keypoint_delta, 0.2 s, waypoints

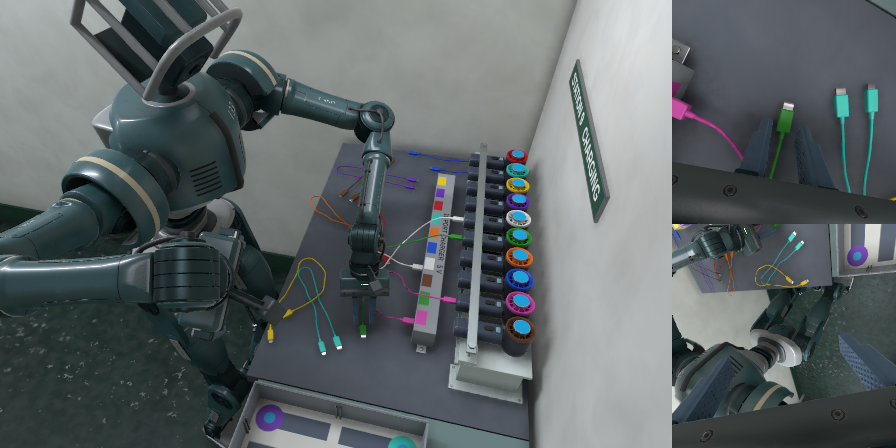R -158 542 440, -4 81 59, -21 57 -79, 110. L 56 973 690, 0 94 -34, -100 0 0, 25. Base. Camera 1012, -1 69 72, 100 1 0

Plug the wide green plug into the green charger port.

R500500500 L499515496500501501500501501
